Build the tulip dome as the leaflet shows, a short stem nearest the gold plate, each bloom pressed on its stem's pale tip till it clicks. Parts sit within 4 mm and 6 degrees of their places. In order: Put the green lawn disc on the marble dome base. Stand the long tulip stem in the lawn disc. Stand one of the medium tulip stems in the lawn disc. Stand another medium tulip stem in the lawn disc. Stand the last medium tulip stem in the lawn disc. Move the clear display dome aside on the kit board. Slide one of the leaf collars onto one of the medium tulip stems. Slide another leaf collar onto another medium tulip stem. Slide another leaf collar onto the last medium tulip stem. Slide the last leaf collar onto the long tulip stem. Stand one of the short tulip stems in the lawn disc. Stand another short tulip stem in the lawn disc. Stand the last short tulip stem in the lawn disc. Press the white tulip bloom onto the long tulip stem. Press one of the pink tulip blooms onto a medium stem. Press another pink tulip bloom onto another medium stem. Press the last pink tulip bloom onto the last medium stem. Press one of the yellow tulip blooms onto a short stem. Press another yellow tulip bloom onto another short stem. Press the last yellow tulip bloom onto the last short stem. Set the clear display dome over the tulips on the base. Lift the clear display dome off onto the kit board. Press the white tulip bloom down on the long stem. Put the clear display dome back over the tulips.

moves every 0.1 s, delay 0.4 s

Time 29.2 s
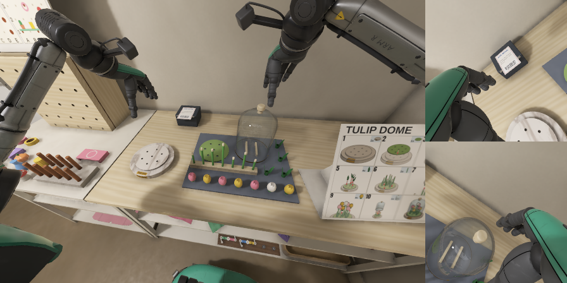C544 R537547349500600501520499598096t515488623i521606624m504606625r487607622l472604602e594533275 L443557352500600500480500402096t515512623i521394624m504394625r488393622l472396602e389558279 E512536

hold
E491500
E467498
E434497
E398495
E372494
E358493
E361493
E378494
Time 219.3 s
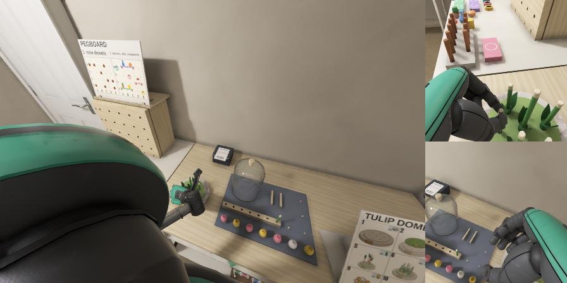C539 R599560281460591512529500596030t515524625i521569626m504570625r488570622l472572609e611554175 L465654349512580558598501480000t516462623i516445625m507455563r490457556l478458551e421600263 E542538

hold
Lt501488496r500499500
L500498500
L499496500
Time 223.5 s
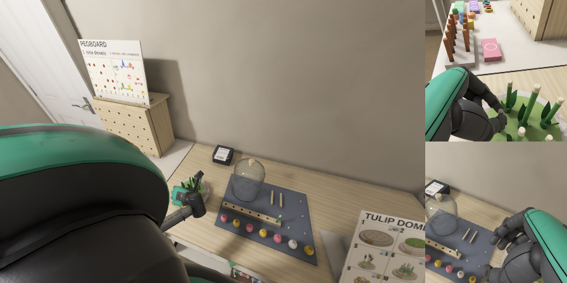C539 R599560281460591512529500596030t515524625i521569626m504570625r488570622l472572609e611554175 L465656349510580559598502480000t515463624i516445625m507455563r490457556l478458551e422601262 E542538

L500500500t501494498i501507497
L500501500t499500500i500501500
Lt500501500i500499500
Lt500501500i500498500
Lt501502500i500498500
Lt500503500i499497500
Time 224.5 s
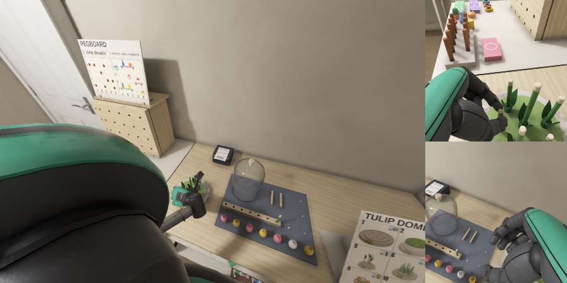C539 R599560281460591512529500596030t515524625i521569626m504570625r488570622l472572609e611554175 L465656348510580559598502480002t515466624i516442625m507455563r490457556l478458551e422601262 E542538

Lt500501500m499501507r500502506l500501503
L500496500i500499500m499500505r500501505l500500502
L501490499
L507487495499503501500t500502501i500498500l501500502
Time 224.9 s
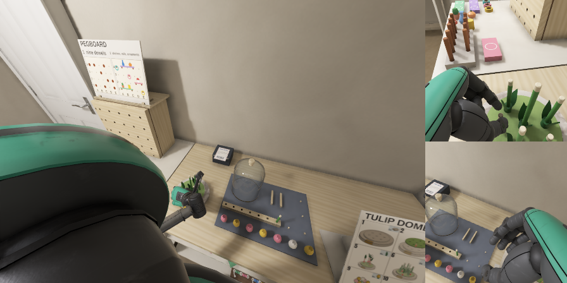C539 R599560281460591512529500596030t515524625i521569626m504570625r488570622l472572609e611554175 L465656348510580559598502480004t515467624i515439625m507456568r490458560l478460555e422601262 E542538

L518489489499508501500m500500502r500500501e495497501
L530493482498513501500r500500501l500500502e495497502
L539495477497517501500l500500502e497498502
L544495474496519501500e500500502
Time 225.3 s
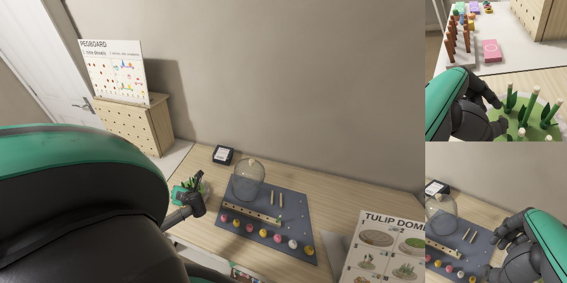C539 R599560281460591512529500596030t515524625i521569626m504570625r488570622l472572609e612554175 L466653348511581558598503479006t515468624i516438626m506456573r490460565l478460557e422601262 E542538

L545496472496520501500e501502503
L545496473496520501500e504503504
L545496473496520502500e506504505
L546495475496520502500e510505507
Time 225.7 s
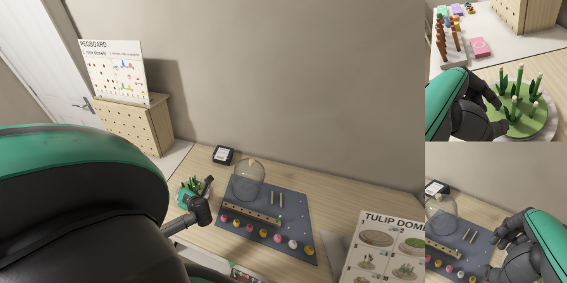C539 R599560281460591512529500596030t515524625i521569626m504570625r488570622l472572609e612554175 L481651339521583552591503458008t515470625i516437625m506456574r490460566l478460559e421600263 E542538

L547496477497520503500e513508508
L548497480497520503500e516509510
L548498483497520503500e520510511
L550498489497520502500e523510513
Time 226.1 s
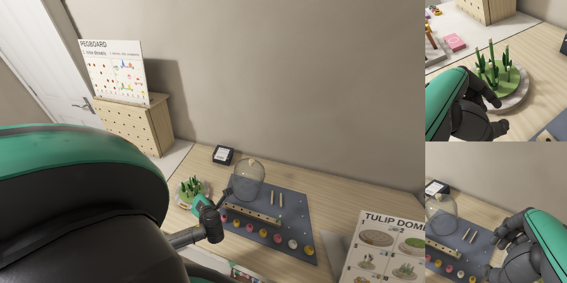C539 R599560281460591512529500596030t515524625i521569626m504570625r488570622l472572609e612554175 L500649328531586540576502435008t515470625i516437625m506456574r490460566l478460559e424602265 E542538

L552499494497520503500e527511516
L553499499497520503500
L554499501497520503500
L554499502498520503500
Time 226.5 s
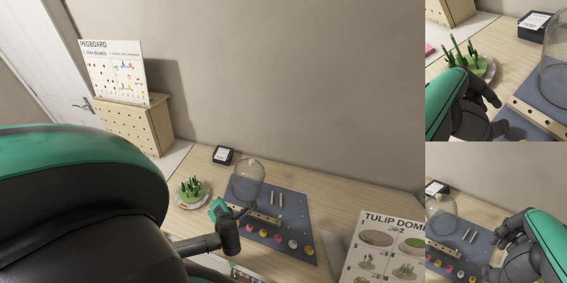C539 R599560281460591512529500596030t515524625i521569626m504570625r488570622l472572609e611554175 L519648321537589527556502417008t515470625i516437625m506456574r490460566l478460559e432606269 E542538

L555499502498520504500
L554499502498520504500
L554499502499520503500e538499521
L547499501499517503500e532496523
